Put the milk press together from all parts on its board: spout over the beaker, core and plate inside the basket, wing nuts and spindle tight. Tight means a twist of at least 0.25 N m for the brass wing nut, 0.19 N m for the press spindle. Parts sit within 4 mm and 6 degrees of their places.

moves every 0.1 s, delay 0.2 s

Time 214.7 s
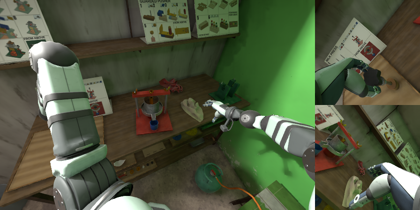C544 R572612357485591538465459584081t513490603i518589604m503590605r489590602e573543264 L398627350499600503543503410046t513492605i520433605m506433605r492464547e443523316 E537544

L532468512500507501500
L542469516500508501500
L547471518500509500500
L548473518500509500500
L547474518501509500500
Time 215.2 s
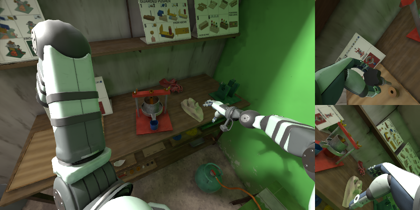C544 R572612357485591538465459584081t513490603i518589604m503590605r489590602e573543264 L413612356498600503532503405046t513492605i520433605m506433605r492464547e462513309 E537544

L547474518501508499500e539497487
L547474519500508499500
L548475519500509500500
L548475519501509500500
L548474519501509500500
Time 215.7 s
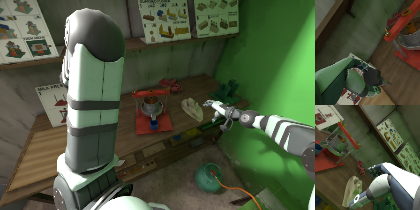C544 R572612357485591538465459584081t513490603i518589604m503590605r489590602e573543264 L437599366499600503517503402046t513492605i520433605m506433605r492464547e481511301 E537544

L547474521500509500500
L546474522500509500500
L545474523501508500500
L545474524501508500500
L544474526501508500500
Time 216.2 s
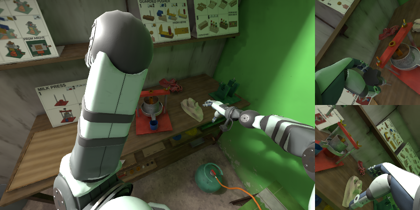C544 R572612357485591538465459584081t513490603i518589604m503590605r489590602e572543264 L463585380499600504500504400046t513492605i520433605m506433605r492464547e490512296 E537544

L541474528501508500500
L539476529501508500500
L536479528500507500500
L529486522500506500500
L519495514501504499500
